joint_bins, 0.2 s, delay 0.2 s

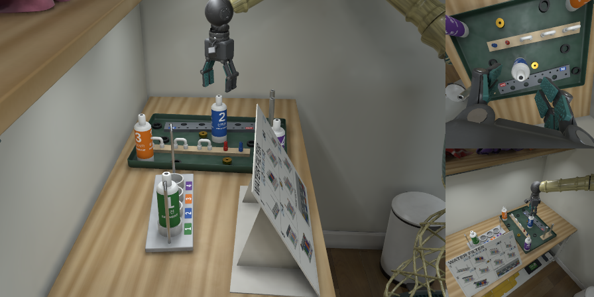R joints 135 43 31 92 -57 -68 -29, 793 -392 1014, 0 0 -100, 82 -58 0, 76. Torso joints 596. Base. Camera 815 1046 1557, -2 -88 -48, -100 2 0

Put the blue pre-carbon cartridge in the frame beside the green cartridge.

127 129 128 128 127 128 129 173 128 128 128 128
